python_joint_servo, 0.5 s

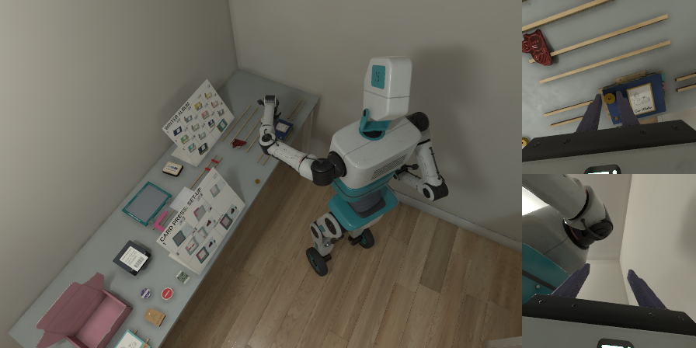R joints -57 -5 12 107 -8 108 -133, 117 -241 250, 41 18 89, 60 -79 -12, 90. L joints 74 20 -78 54 -106 86 57, 599 176 50, 0 0 -100, 39 -92 0, 35. Torso joints 388. Base. Camera -451 726 1487, 49 -21 -85, -48 -88 -6
right.servo_j([-0.989, -0.086, 0.215, 1.861, -0.139, 1.880, -2.322])
right.gripper.move(0.090)
left.servo_j([1.292, 0.341, -1.367, 0.950, -1.848, 1.500, 0.996])
left.gripper.move(0.035)
torso.move(0.388)
base.move(0.000, 0.000, 0.000)

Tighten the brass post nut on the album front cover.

left.servo_j([1.260, 0.334, -1.297, 0.947, -1.904, 1.528, 2.157])
